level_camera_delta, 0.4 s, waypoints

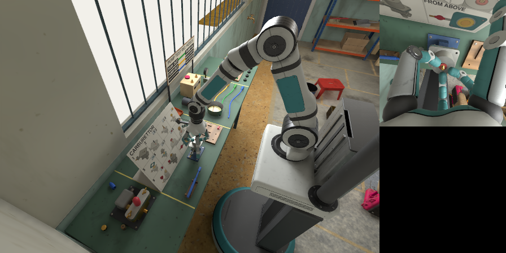R 26 812 663, 0 100 0, 94 -1 35, 23, tips 0 -20 133, 110 -36 131, 11 16 133, -12 15 133, -111 -36 131. Base. Camera 935, -1 73 68, 100 1 0

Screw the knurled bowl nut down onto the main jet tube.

R500493500500500500501t500501500i502499498m500500500r500500500l498499498
